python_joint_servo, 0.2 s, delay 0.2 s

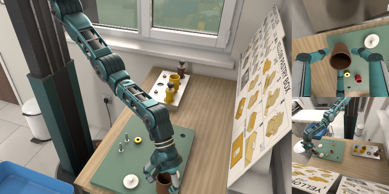R joints 26 62 25 -9 -47 -167, 653 -298 112, 0 0 -100, -81 59 0, 68, tips 0 -42 153, 37 21 153, -37 21 153. Torso joints 740. Base. Camera 793 -720 810, -35 71 -61, 90 44 -1
arm.servo_j([0.459, 1.077, 0.435, -0.151, -0.828, -2.912])
arm.gripper.move(0.068)
arm.move_thumb(0.000, -0.042, 0.153)
arm.move_index(0.037, 0.021, 0.153)
arm.move_middle(-0.037, 0.021, 0.153)
torso.move(0.740)
base.move(0.000, 0.000, 0.000)

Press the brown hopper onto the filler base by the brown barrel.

arm.gripper.move(0.039)
arm.move_thumb(0.000, -0.031, 0.153)
arm.move_index(0.027, 0.016, 0.153)
arm.move_middle(-0.027, 0.016, 0.153)
